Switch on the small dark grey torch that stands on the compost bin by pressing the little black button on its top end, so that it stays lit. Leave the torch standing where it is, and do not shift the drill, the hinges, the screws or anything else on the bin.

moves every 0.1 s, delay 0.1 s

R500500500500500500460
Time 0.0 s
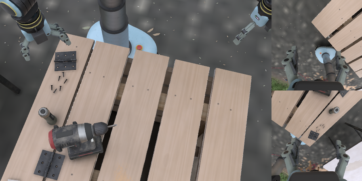C568 R433681354501600500414500449104e381573389 L600700380500600501414500449104e562670445

R498502494499500499460
R495505483497500498460
R490510470494500497460
R488516460492500496460
R487521455491501495460
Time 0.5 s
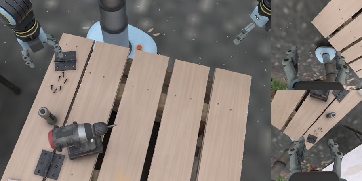C568 R430684345504600494414500449064e379577387 L600700380500600501414500449104e562669445

R487525455491501495460 L500499501
R487528457491500495460
R488531459490500495472
R489535462490500495500
R490539466490500495500
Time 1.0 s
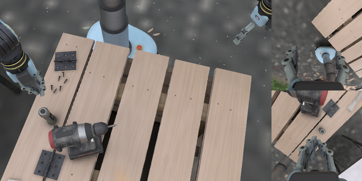C568 R424698323512597480414501450000e378588381 L600700380500600501414500449104e562670445

R493537474491500496500
R496529483493501497500
R498517492496500498500
R499507497498500499500
hold
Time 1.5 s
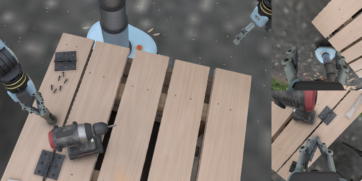C568 R421712314518594470413500450000e384596374 L600700380500600501414500449104e562670445

hold
L500500500
R500501500
R500503499
R500505499
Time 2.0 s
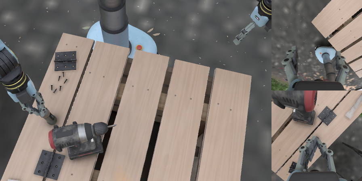C568 R421713314518593469413500450000e385597373 L600700380500600501414500449104e562670445

R500505498
R500505499
R499505500
R499506500
R500506500
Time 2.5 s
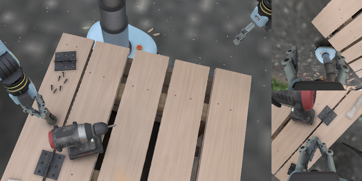C568 R421716313518594469413500450000e387598372 L600700380500600501414500449104e562670445

R500505500
R500504500
R500504501
R500504501
R500504501
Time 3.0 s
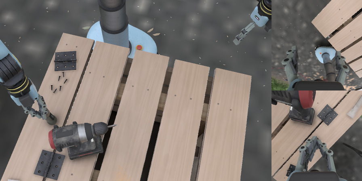C568 R421719313518594469413500450000e389599370 L600700380500600501414500449104e562670445

R500504500
R500504500
R500504500
R500500500
hold
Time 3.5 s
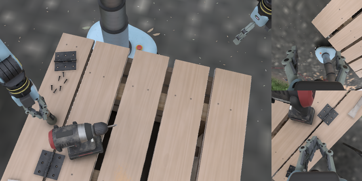C568 R421720313518593469413500450000e390600370 L600700380500600501414500449104e562670445

hold
hold
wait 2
R499492500
R499481500500500500540
R500466500499500500540
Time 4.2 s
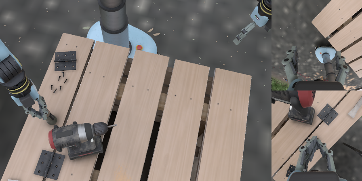C568 R421719313517594469413500450000e389600370 L600700380500600501414500449104e562670445

R500456501499500500540
R500451501500500500540
R500452501500500500540
R501459500500500500540
R501469500500500500540
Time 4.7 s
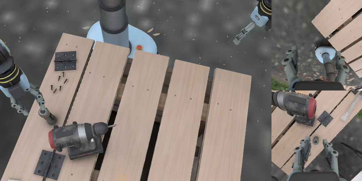C568 R421698313518593468413499450047e376592380 L600700380500600501414500449104e562669445

R500483500501500500540
R500494501501500500529
hold
hold
hold
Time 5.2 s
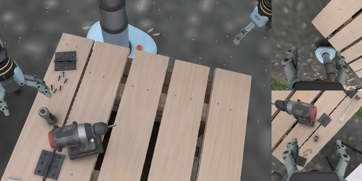C568 R421690313517593469413500450104e373591383 L600700380500600501414500449104e562670445

hold
hold
R500499500
hold
hold
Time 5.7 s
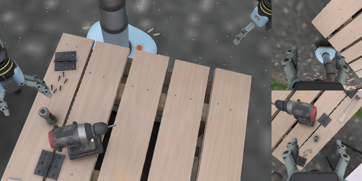C568 R421690313518593469413500450104e373591383 L600700380500600501414500449104e562670445

hold
hold
hold
hold
hold
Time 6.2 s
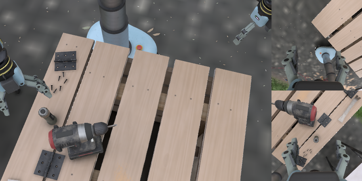C568 R421690313517593469413500450104e373590383 L600700380500600501414500449104e562670445

done
